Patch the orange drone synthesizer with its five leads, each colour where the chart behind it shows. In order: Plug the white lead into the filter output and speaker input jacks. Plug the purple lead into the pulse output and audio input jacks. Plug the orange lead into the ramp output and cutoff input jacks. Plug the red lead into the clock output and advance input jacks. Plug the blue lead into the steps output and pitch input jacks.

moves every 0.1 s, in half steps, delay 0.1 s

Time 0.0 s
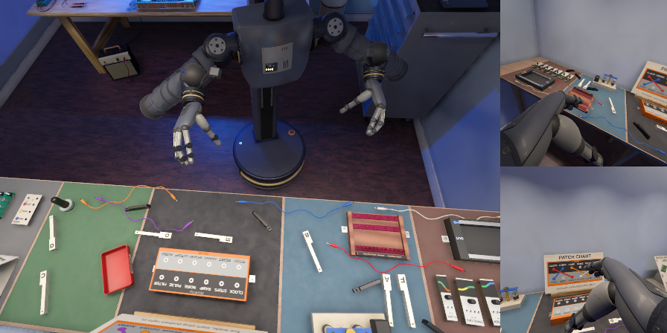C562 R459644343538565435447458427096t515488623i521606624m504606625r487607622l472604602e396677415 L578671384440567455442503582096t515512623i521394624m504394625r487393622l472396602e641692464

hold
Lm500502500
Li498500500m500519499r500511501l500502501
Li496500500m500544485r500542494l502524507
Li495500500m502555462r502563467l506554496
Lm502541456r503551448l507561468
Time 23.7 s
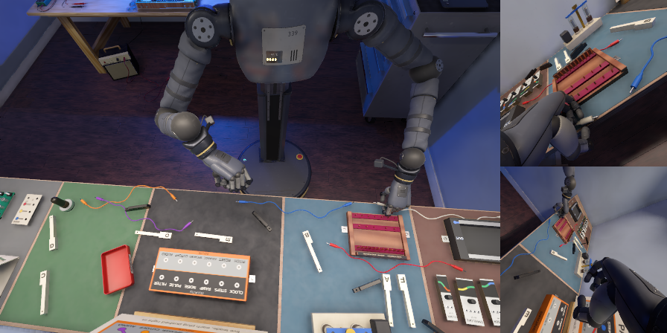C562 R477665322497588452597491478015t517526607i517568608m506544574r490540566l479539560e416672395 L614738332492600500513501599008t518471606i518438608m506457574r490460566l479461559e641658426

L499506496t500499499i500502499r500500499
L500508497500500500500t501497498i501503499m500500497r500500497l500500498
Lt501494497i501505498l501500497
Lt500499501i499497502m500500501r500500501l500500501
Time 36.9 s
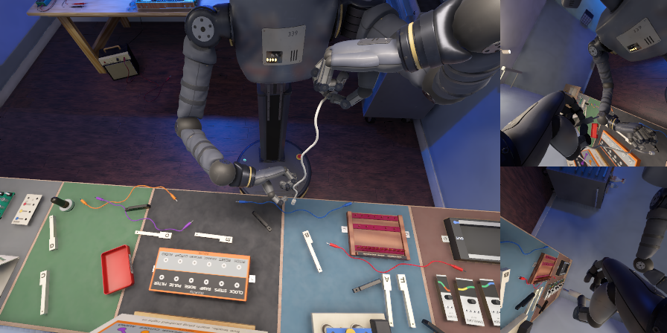C562 R520674320567542439567500574015t517526607i517568608m506544574r490540566l479539560e432679390 L528586331466592483577517439000t517464606i519445607m507455562r490457556l478458551e600603356

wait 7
Lt503488495
hold
hold
hold
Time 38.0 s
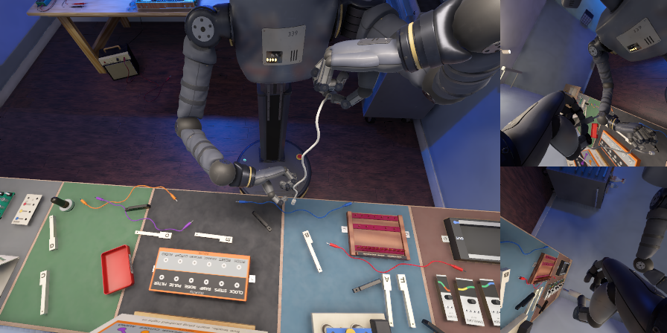C562 R520674320567542439567500574015t517526607i517568608m506544574r490540566l479539560e432679390 L528586331466592483577517439000t518465607i519445607m507455562r490457556l478458551e600603356

R489492506495502494500
R479482512490502488500
R474478516487504484500
R476480515486504486500
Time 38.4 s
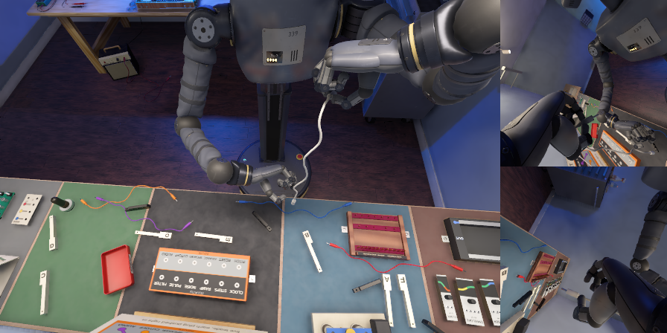C562 R518672321568537437568499573015t517526607i517568608m506544574r490540566l479539560e431680393 L528586331466592483577517439000t519465607i519445606m507455562r490457556l478458551e600603356

R488488504490502490500
R501494494495500494500
R508498491
R507500492
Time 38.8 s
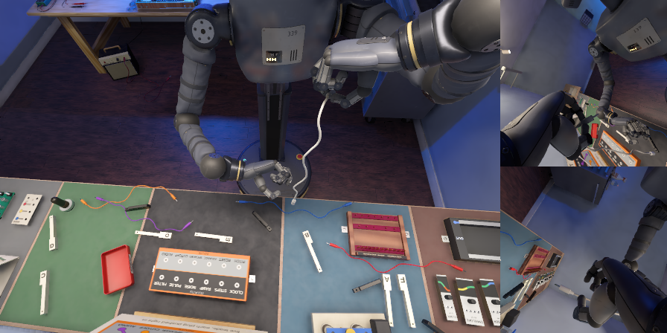C562 R515669322570527433569499572015t517526607i517568608m506544574r490540566l479539560e430682398 L528586332466592483577517439000t519465607i519445606m507455562r490457556l478458551e600603356

hold
hold
hold
hold
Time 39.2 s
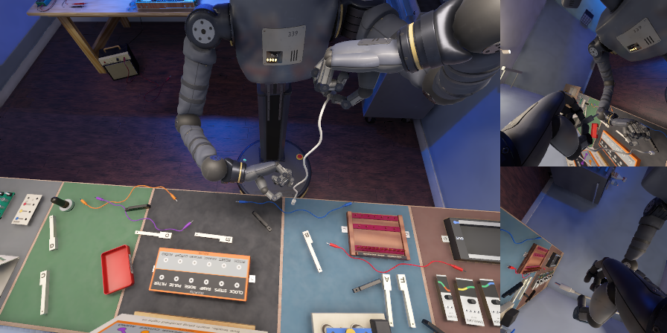C562 R516669321570527434569499572015t517526607i517568608m506544574r490540566l479539560e430682397 L528586331466592483577517439000t519465607i519445606m507455562r490457556l478458551e600603356

hold
hold
R516518487499500496500
R528532474499500493500
R530532473
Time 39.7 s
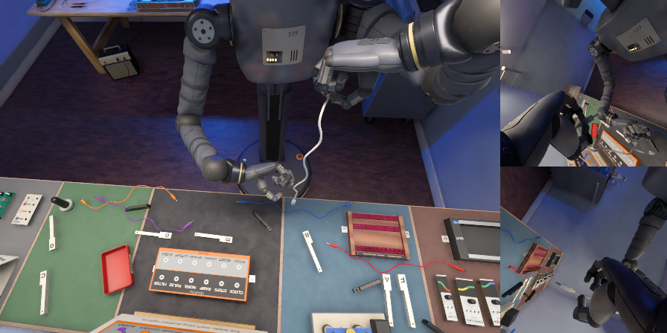C562 R517670320570526433569498572015t517526607i517568608m506544574r490540566l479539560e432682397 L528586331466592483577517439000t519465607i519445606m507455562r490457556l478458551e600603356

R524522475t500504500i500495500 Lt500487494
R516512485t500505500
R508504494t501504500i501495500
Rt501502500
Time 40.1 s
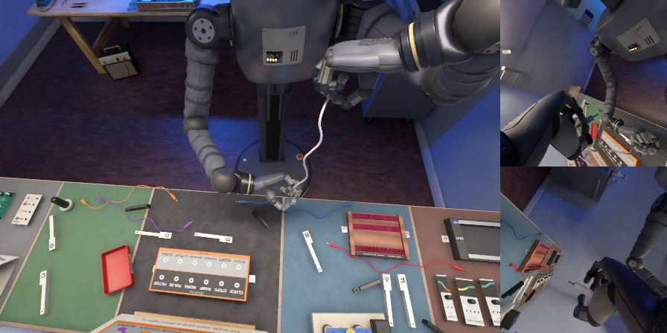C562 R523676315571525434569497572010t517529607i517565608m506544574r490540566l479539560e438683394 L528586331466592483577517439000t519465607i519445606m507455562r490457556l478458551e600603356

R500500500
Rt500502500i500495500
Rt500503500i500495500
Ri500494500
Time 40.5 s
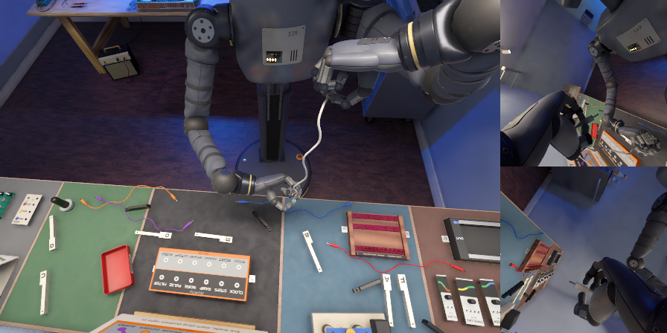C562 R523676314571525433569497572006t518532607i518562608m506544574r490540566l479539560e438683394 L528586331466592483577517439000t519465607i519445606m507455562r490457556l478458551e600603356

Rt500503500i501494500
Rt500503500i501494500
Rt500501499i500498498r500500499l500500499
Rt501504496i501496495m500500497r500500497l500500497
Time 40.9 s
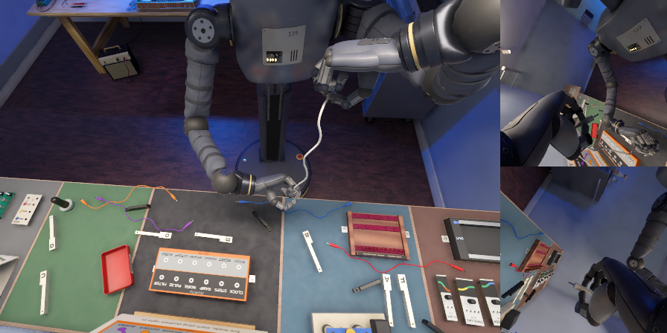C562 R523676314571525433569497572001t518534607i519556609m506544574r490540566l479539560e438683394 L528586331466592483577517439000t519465607i519445606m507455562r490457556l478458551e600603356

Rt501507495i501494494l501500497
Ri501494496m500500497r500500497
Rt500507497i501493498m500500497r500500497l501501497
Rm500500497
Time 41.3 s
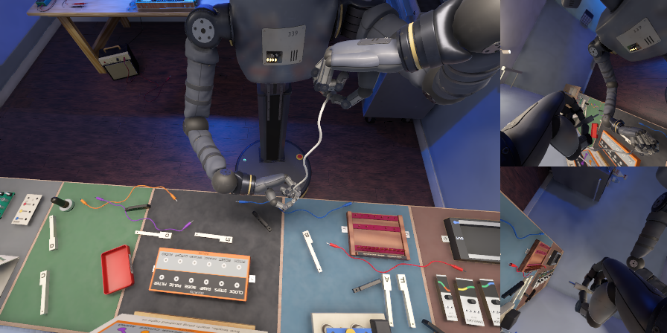C562 R523676314571525433569497572000t518535605i519555607m506544571r490540563l479539557e438683394 L528586331466592483577517439000t519465607i519445606m507455562r490457556l478458551e600603356

Rm500500497r500500497
Ri501493496m500500497r500500497l500500498
hold
Rm500500497r500501497l500501498
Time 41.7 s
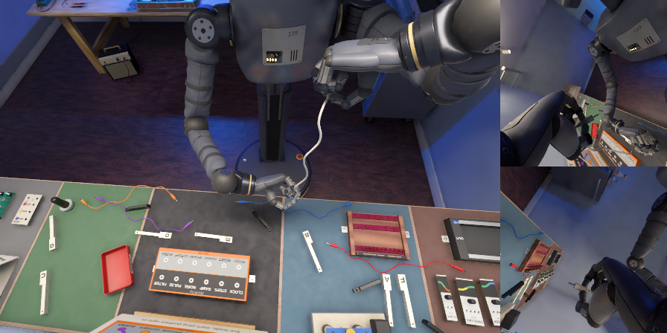C562 R523676314571525433569497572000t517535606i519555608m506544568r490540560l479540554e438683394 L528586331466592483577517439000t519465607i519445606m507455562r490457556l478458551e600603356

B500500497
Rt501507496m500500497l500501498 B500500491
B500500481
Rm500501498r500501499l500501499 B500500470
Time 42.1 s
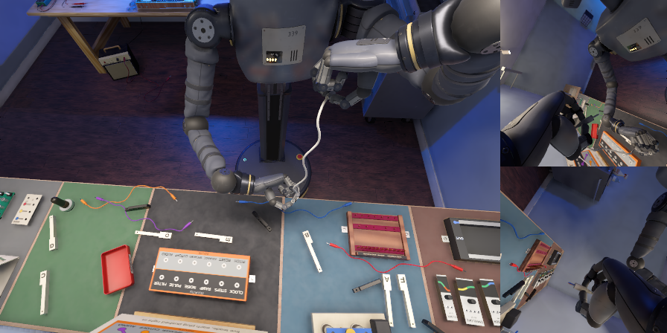C562 R522676314570525433570497572000t517535606i519555608m506544564r490541557l478541552e437683395 L527586331466592483577517438000t519465607i519445606m507455562r490457556l478458551e599603355

L494500499 B500500460
R496498501 L494500499502502499500 B500500452
Rr499502499 B500500445
R497500500500502500500 L498498501500500500500 B500500439
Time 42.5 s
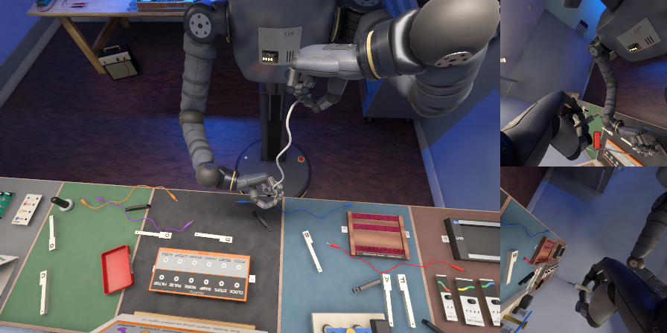C562 R507676315562525425577497563000t518535606i519555608m506545563r490542556l478542551e432683404 L513586331464592487569517430000t519465607i519445606m507455562r490457556l478458551e587603346

B500500433
B500500427
B500500423
R497500503 L497500503 B501500421
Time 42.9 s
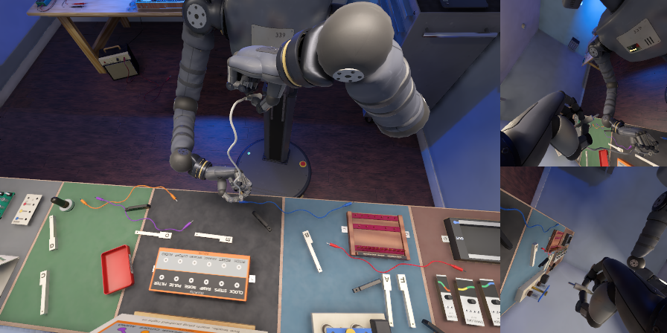C562 R480676319545525414589497546000t518535606i519555608m506545563r490543556l478542551e424683422 L490586334462592495554517418000t519465607i519445606m507455562r490457556l478458551e565603334

B501500419
B500500418
B500500419
B500500421
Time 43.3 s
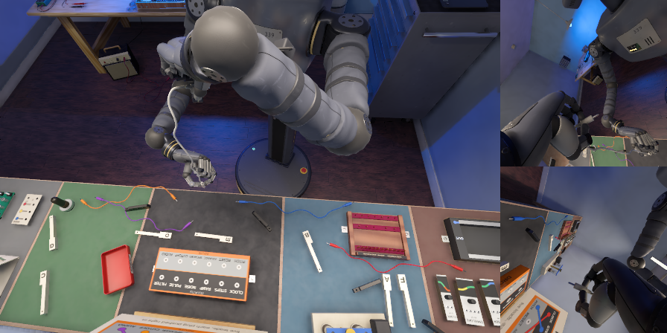C562 R449676332523525406597497523000t518535606i519555608m506545563r490543556l478542551e420683445 L462586343462593504532517407000t519465607i519445606m507455562r490457556l478458551e536603326

B500500424
B500500428
B501500434
B501500441
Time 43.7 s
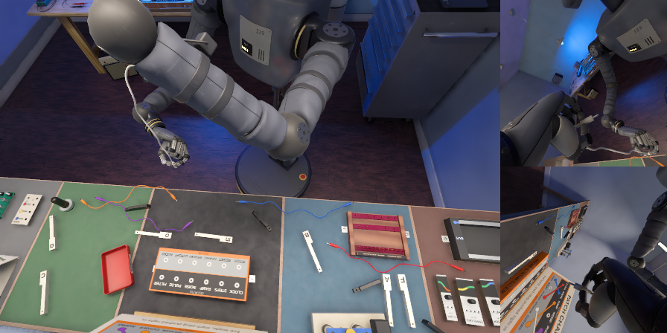C562 R424676350501525403600497500000t518535606i519555608m506545563r490543556l478542551e422683467 L440586359464593513510517402000t519465607i519445606m507455562r490457556l478458551e507603324

R503498497 B500500448
B500500456
L504498499 B500500464
Lt500487493i503513492 B500500474
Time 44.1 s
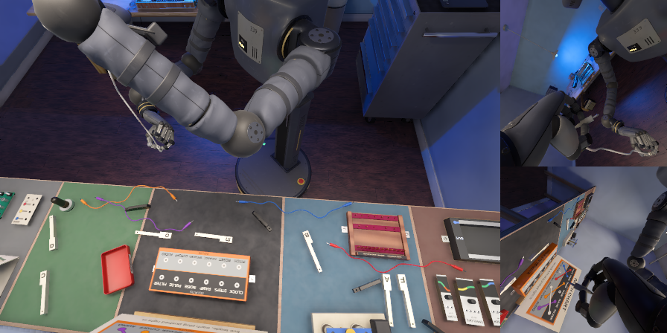C562 R409676366486525404599497484000t518535606i519555608m506545563r490543556l478542551e426683481 L426586372467593518494517402000t519465607i519445606m507455562r490457556l478458551e487603327

B500500483
R502500496 L502500496
B504500504
L503500497 B510500517
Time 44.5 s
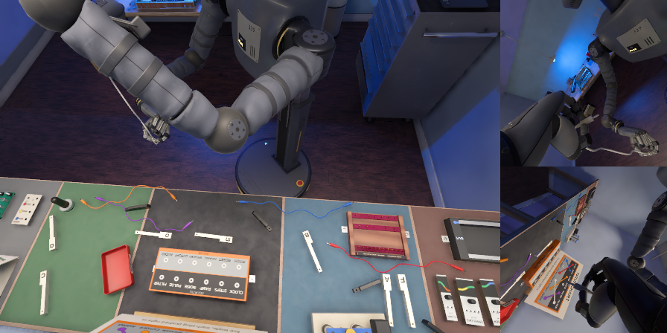C562 R405676372480524405598497479000t518535606i519555608m506545563r490543556l478542551e428683486 L422586377468593520489517402000t518465607i519445607m507455562r490457556l478458551e481603329

R500502497 B517501529
R498504494500498500500 B524501540
L497504490 B530502549
B536502558
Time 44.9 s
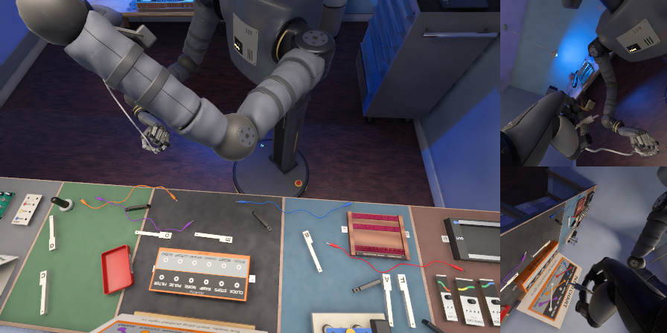C562 R407675359488524404599497487000t518535606i519555608m506545563r490543556l478542551e420683475 L423586366466593517497517401000t518465607i519445607m507455562r490457556l478458551e485603322

R502500496 L502500496 B540502565
B544503570
B546503576
L502500496500498500500 B546503577
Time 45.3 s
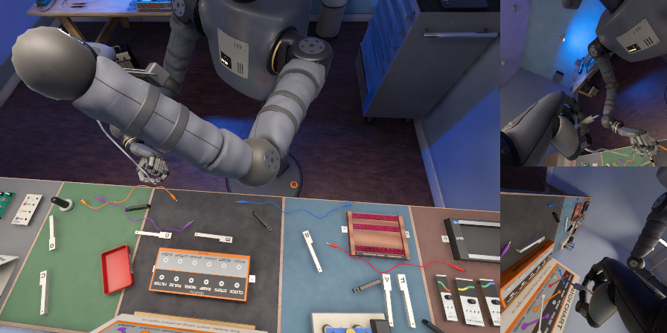C562 R413676329508524403600497507000t518535606i519555608m506545563r490543556l478542551e403683445 L428586338464593510516517403000t518465607i519445607m507455562r490457556l478458551e498603308

B545503576
B544503574
B542503569
B538503563
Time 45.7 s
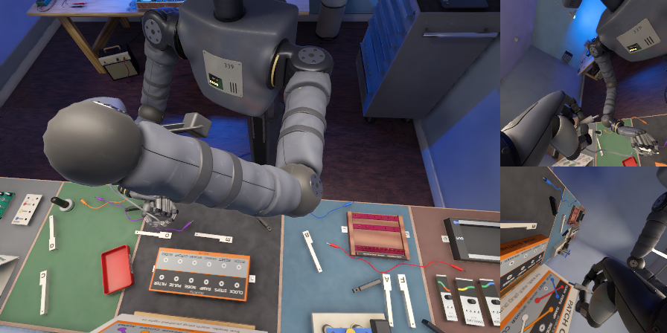C562 R428676295530524408595497530000t518535606i519555608m506545563r490543556l478542551e392683406 L440587308462593502539517409000t518465607i519445607m507455562r490457556l478458551e515603295

B532502554
B526502543
B520501532
R498496507 L498496510 B513501521
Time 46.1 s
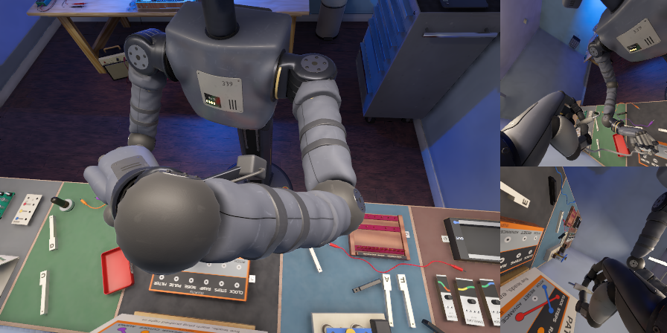C562 R444676273545525414589497545000t518535606i519555608m506545563r490543556l478542551e390683377 L454587287462593495553518417000t518465607i519445607m507455562r490457556l478458551e530603288

R497498505 B506501509
R495498507 L495498507
Rt502507497 L498498507500502500500
R500498503
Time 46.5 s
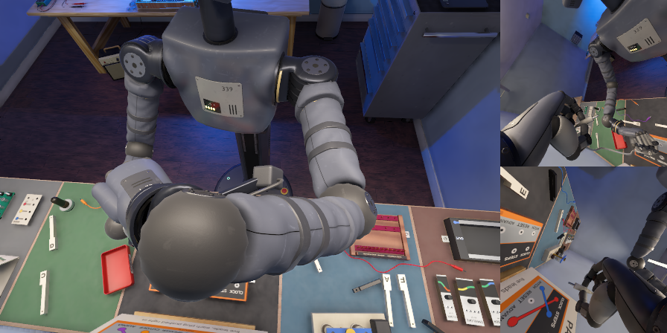C562 R447676269548524416587497548000t518535606i519555608m506545563r490543556l478542551e390683371 L457586284463593494556517419000t518465607i519445607m507455562r490457556l478458551e533603286

hold
L502502496
hold
hold
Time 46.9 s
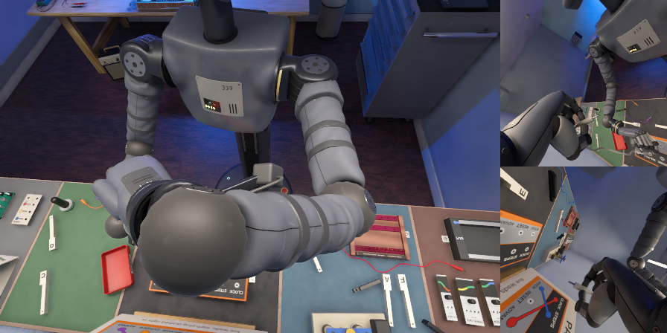C562 R447676270548524416587497549000t519535606i519555608m506545563r490543556l478542551e390683371 L457586284462593494556518419000t518465607i519445607m507455562r490457556l478458551e533603287

hold
B500500500
hold
Li503513490
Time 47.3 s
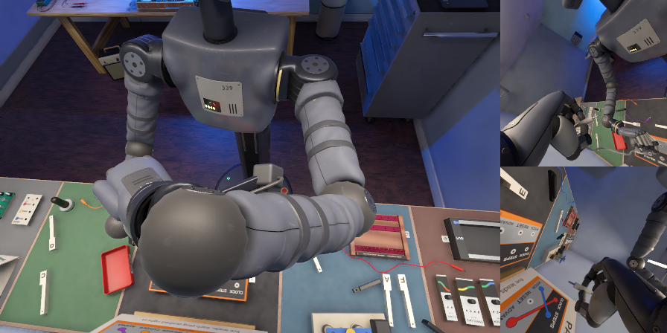C562 R447676270548524416587497549000t519535606i519555608m506545563r490543556l478542551e390683370 L457586284463593494556518419000t518465607i519445607m507455562r490457556l478458551e533603287

hold
R497502503 L497512500498500501500
R488506507501502502500 L496536498495498504500
R479512512504502502500 L492562496491496508500
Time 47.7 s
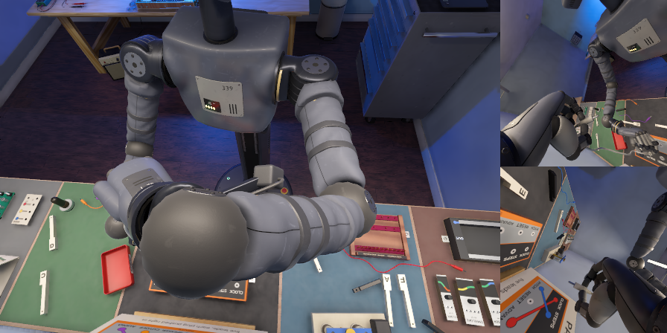C562 R447676270548524416587497549000t519535606i519555608m506545563r490543556l478542551e390683371 L457587284462592494556517419000t518465607i519445607m507455562r490457556l478458551e533604286

R474516516506502501500 L489584493487496513500
R470520520506504501500 L488600492486494514500
R467520519507504502500 L487604493484494515500
R467518519505504503500 L485602494483492517500e546582519
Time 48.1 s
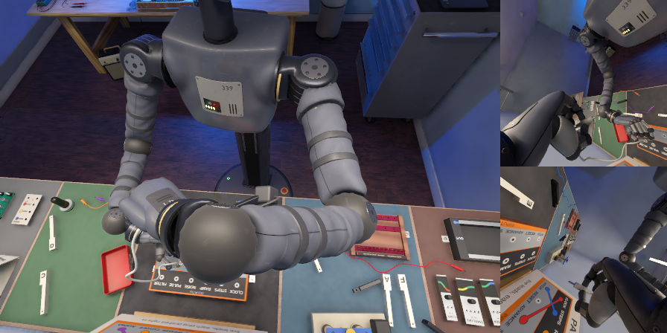C562 R442679273546528416588496547000t519535606i519555608m506545563r490543556l478542551e387683375 L454604282455588485557515419000t518465607i519445607m507455562r490457556l478458551e539619287

R470520520507504502500 L485602494482490519500
R470520520507504502500 L488604494483490517500
R468518518508504504500 L487604493483488517500
R467520519508504504500 L485604494483484517500
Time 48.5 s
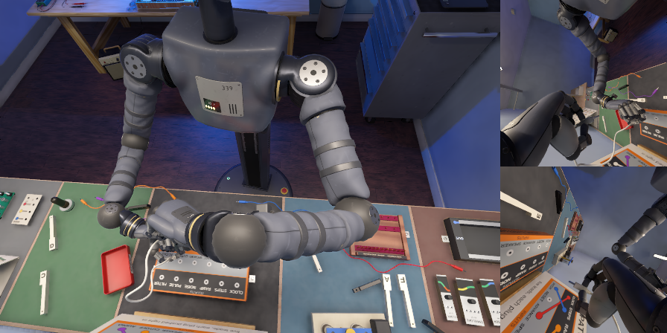C562 R435684277543533416590496544000t519535606i519555608m506545563r490543556l478542551e383683381 L451626280446579470561512422000t518465607i519445607m507455562r490457556l478458551e549637292

R467520519507506502500 L482604497481482515500
R468520521507506502500 L482602497482482512500
R468518518508504504500 L481602495483480511500
R468520518508504504500 L481604495484478508500
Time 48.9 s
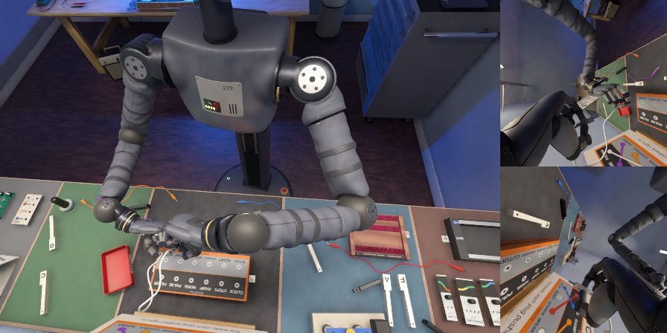C562 R428688281539538416592495540000t519535606i519555608m506545563r490543556l478542551e380682386 L447648278443568453569509428000t518465607i519445607m507455562r490457556l478458551e556653302

R468520518507504502500 L479604496482478507500
R468520518507504502500 L477602498482478507500
R470524517507504502500 L477602498484478505500
R473528517507504502500 L477602498485478504500
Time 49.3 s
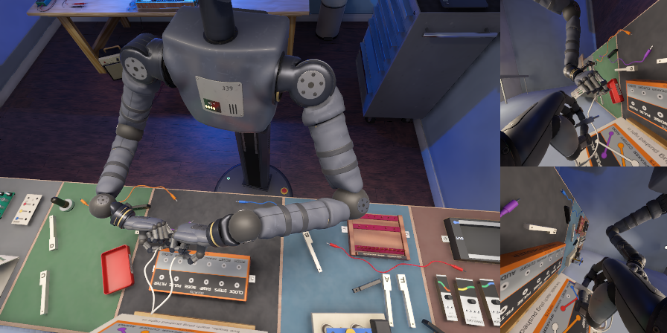C562 R421693285535544417593495537000t519535606i519555608m506545562r490543556l478542551e377681391 L443671277448558437580505440000t518465607i519445607m507455562r490457556l478458551e557666312

R476532515507504502500 L478604495486478501500
R480532511504504502500 L479598496487480500500
R488530507 L485586497490484500500
R494526505501500502500 L492566499493490501500
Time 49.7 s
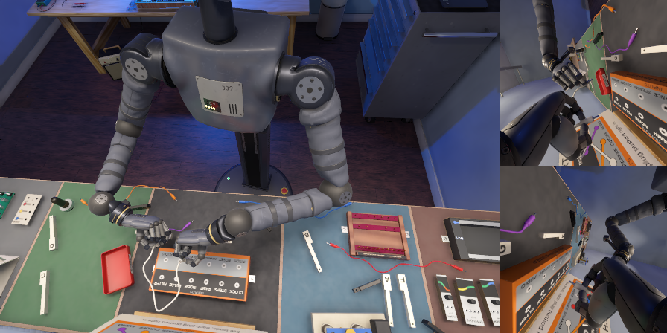C562 R415699288532548418594495534000t519535606i519555608m506545562r490543556l478542551e376681395 L438692276458550424588501452000t518465607i519445607m507455562r490457556l478458551e552679326

R498518501 L496546498496494501500
R500510500 L499526498
L499514498
R500502500 L500508500
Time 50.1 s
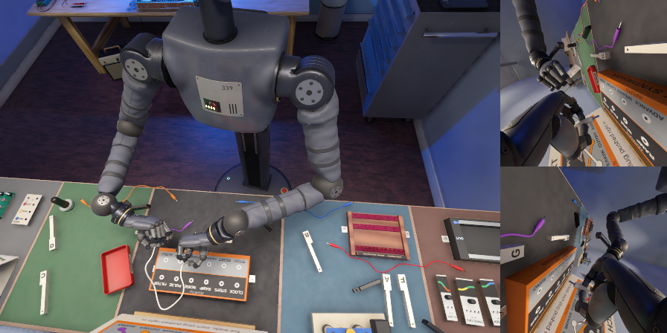C562 R414704289532548419594495534000t519535606i519555608m506545563r490543556l478542551e376681395 L437703275462546420590500457000t518465607i519445607m507455562r490457556l478458551e549684332

hold
Lt502488494
hold
hold
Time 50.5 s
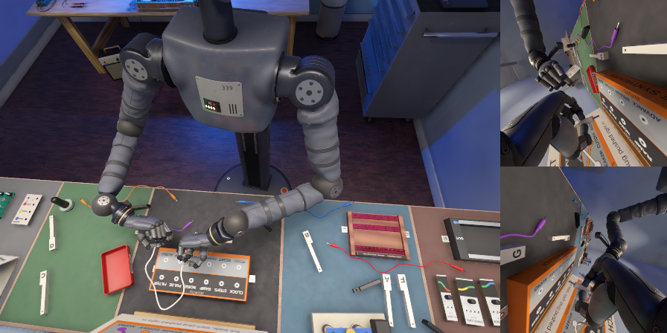C562 R414704289532548419594495534000t519535606i519555608m506545562r490543556l478542551e376681395 L437704275462547420590500457000t518465607i519445607m507455562r490457556l478458551e549684332

L500500500
R500500500
R500514497500502500500
R501532494500506500500
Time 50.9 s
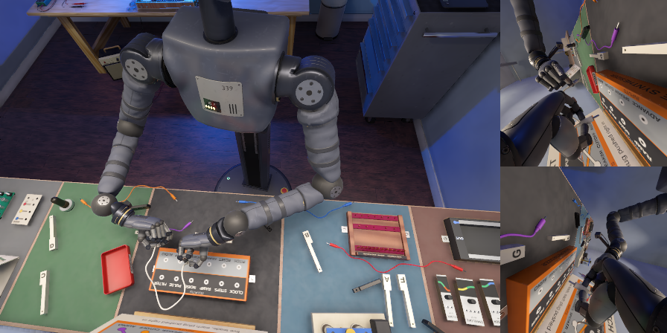C562 R414704289532548419594495534000t519535606i519555608m506545563r490543556l478542551e376681395 L437704275462547420590500457000t518465607i519445607m507455562r490457556l478458551e549684332

R498548488500510503500
R496558480500512503500
R498548463500514503500
R497528446498516504500t500508496i501494497
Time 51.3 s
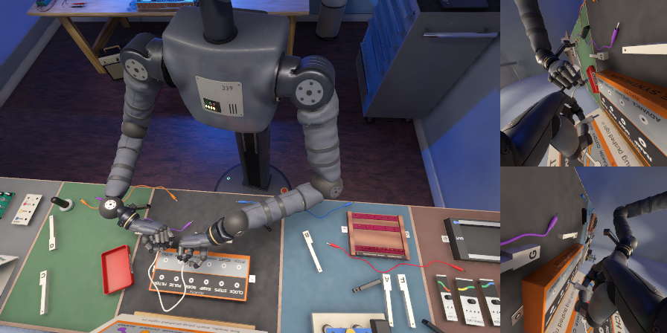C562 R414713286526549417596496528000t519535606i519555608m506545562r490543556l478542551e380684395 L437704275462547420590500457000t518465607i519445607m507455562r490457556l478458551e549684332

R495510437498514504500
R495504434500512503500
R495498437500510503500
R496498447
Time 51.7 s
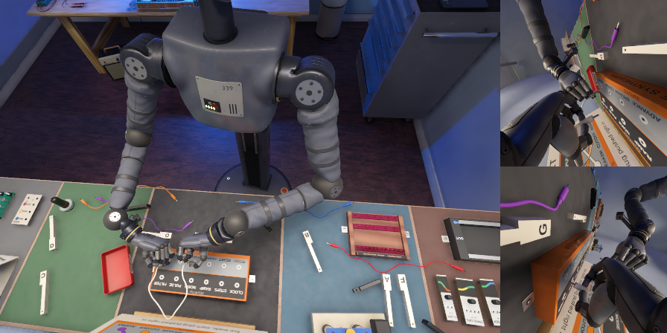C562 R412717273517548414598498518000t518535606i519555608m506545562r490543556l478542551e385685385 L437704275462547420590500457000t519465607i519445607m507455562r490457556l478458551e549684332

R497500464
R497500477
R500500487
R499498493
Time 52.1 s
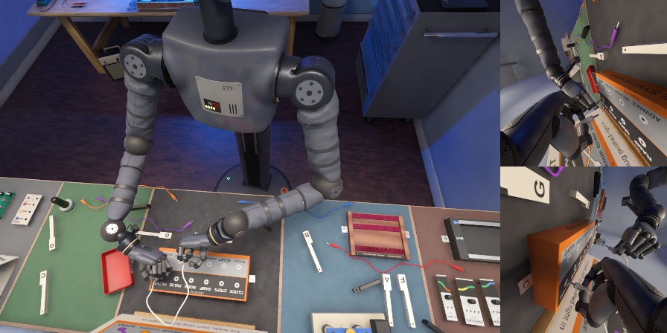C562 R411717264515549414599499516000t518535606i519555608m506545562r490543556l478542551e386684377 L437704275462547420590500457000t519465607i519445607m507455562r490457556l478458551e549684332

hold
hold
R500500500
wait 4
R500504500502502499500
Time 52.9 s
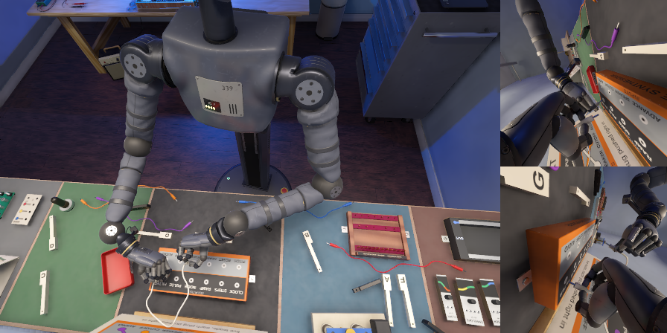C562 R411717263514548414599499516000t518535606i519555608m506545562r490543556l478542551e387684376 L437704275462547420590500457000t519465607i519445607m507455562r490457556l478458551e549684332

R501508502500502497500
R501510502
R500508503
R499504506
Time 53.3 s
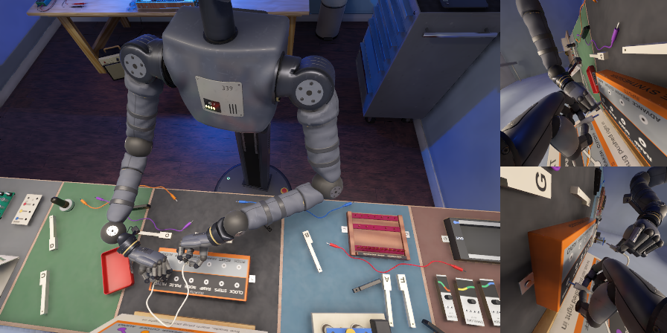C562 R411719263514548414599498515000t518535606i519555608m506545562r490543556l478542551e387684376 L437704275462547420590500457000t519465607i519445607m507455562r490457556l478458551e549684332

R498502510
R497502513
R497502513
hold
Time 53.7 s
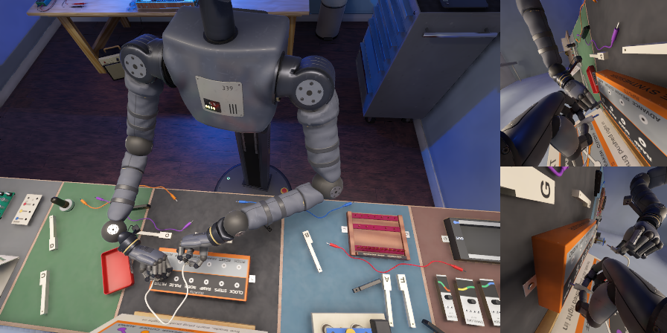C562 R411719265514548414599498515000t518535606i519555608m506545562r490543556l478542551e387684378 L437704275462547420590500457000t519465607i519445607m507455562r490457556l478458551e549684332

R498502504
hold
hold
hold
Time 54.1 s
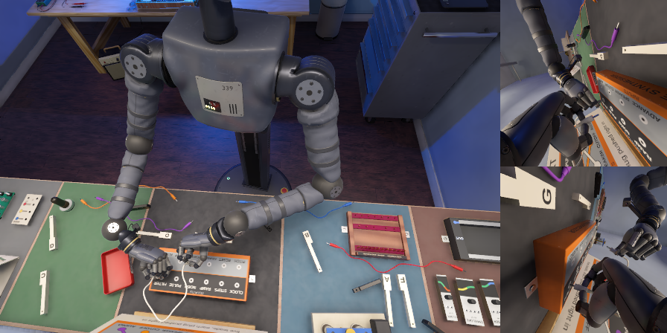C562 R411719266514548414599498515000t518535606i519555608m506545563r490543556l478542551e387685379 L437704275462547420590500457000t519465607i519445606m507455562r490457556l478458551e549684332

hold
R498506501502500499500t501509495i502491495m500500501
R498510501500500497500t502516491i503485490r500500501l501499501
R498512501t503520488i504482487
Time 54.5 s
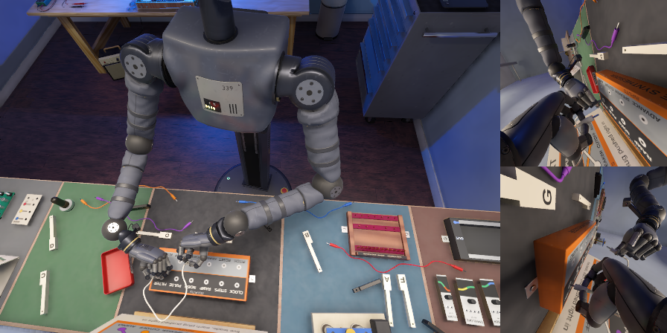C562 R411720266514549414599498515000t517535606i519555608m506545563r490543556l478542551e387685379 L437704275462547420590500457000t519465607i519445606m507455562r490457556l478458551e549684332

R498512501500500497500
R498514501499500496500t504520487i504480486r500500499l500500499
R498516501499500496500m500500499
R498520501502500496500t504520488
